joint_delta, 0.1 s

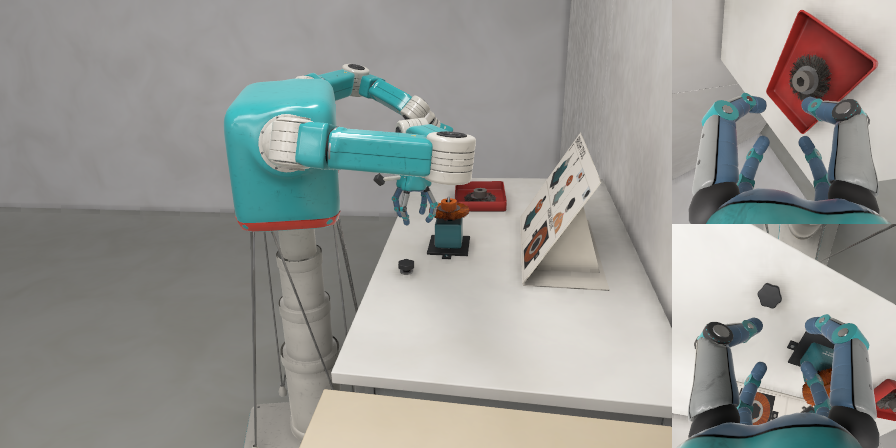R joints 79 35 -77 122 -98 86 -131, 310 -68 145, -1 1 -100, 60 80 1, 63, tips 0 -38 123, 38 0 124, 0 38 124, -39 0 123. L joints 58 78 -69 122 -141 66 -45, 510 362 166, 65 13 -75, -29 -86 -41, 54, tips 0 34 123, 33 0 123, 0 -34 123, -34 0 123. Torso joints 477. Base. Camera 145 -1443 709, -2 92 -38, 100 -1 -8

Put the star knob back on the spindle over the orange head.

R448519452548427477524501t500500500i500500500m500500500r500500500 L500500500500500500500501t500500500i500500500m500500500r500500500
